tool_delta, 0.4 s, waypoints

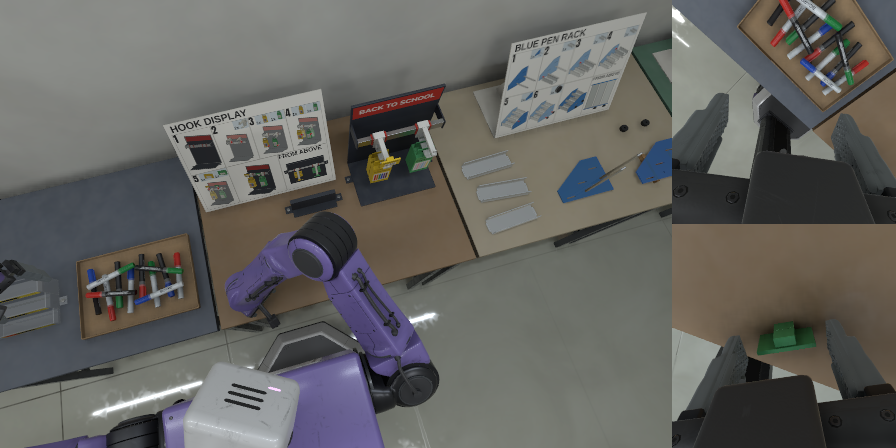R -210 1070 109, 0 100 0, 60 0 80, 72. L -619 739 84, 0 100 0, 63 0 77, 94. Base. Camera 1919, 0 95 30, 100 0 0

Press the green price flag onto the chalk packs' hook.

R498501512500500500460 L499501499 B500500501
